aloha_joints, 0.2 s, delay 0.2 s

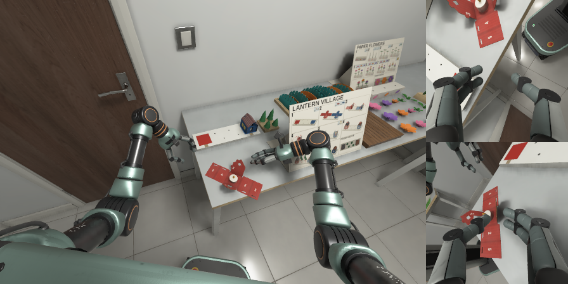R joints 24 10 78 68 -101 47, 531 -117 83, -5 84 -55, 79 -30 -53, 22, tips 0 -20 145, 12 19 147, -12 19 146. L joints 24 10 90 44 -110 -28, 530 177 74, -1 -52 -85, -76 56 -34, 49, tips 0 34 145, 12 -33 146, -12 -33 147. Torso joints 700. Base. Camera 131 9 657, 64 8 -77, 13 -99 0
[0.426, 0.176, 1.563, 0.767, -1.928, -0.481, 0.39, 0.000, 0.034, 0.145, 0.012, -0.033, 0.146, -0.012, -0.033, 0.147, 0.422, 0.181, 1.363, 1.185, -1.770, 0.819, 0.17, 0.000, -0.020, 0.145, 0.012, 0.019, 0.147, -0.012, 0.019, 0.146, 0.700, 0.000, 0.000, 0.000]

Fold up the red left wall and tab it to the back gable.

[0.665, 0.003, 1.058, 0.752, -1.909, -0.393, 0.39, 0.000, 0.034, 0.145, 0.012, -0.032, 0.146, -0.012, -0.032, 0.147, 0.420, 0.181, 1.365, 1.187, -1.771, 0.819, 0.17, 0.000, -0.020, 0.146, 0.012, 0.018, 0.146, -0.012, 0.019, 0.147, 0.700, 0.000, 0.000, 0.000]
